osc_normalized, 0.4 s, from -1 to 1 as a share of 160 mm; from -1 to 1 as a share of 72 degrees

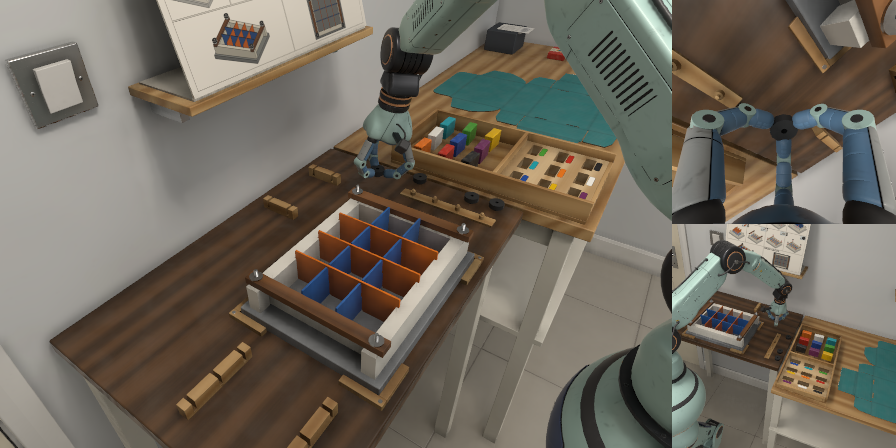R 518 -279 52, 14 9 -99, 95 26 16, 24, tips 0 -21 132, 17 9 132, -17 10 132. Base. Camera 115 436 554, 46 -65 -61, -82 -57 -2

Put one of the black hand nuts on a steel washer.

[-0.334, 0.382, 0.226, -0.005, 0.005, 0.132, 0.87, 0.000, 0.000, 0.000, 0.000, 0.000, 0.000, 0.000, 0.000, 0.000, 0.000, 0.000, 0.000]
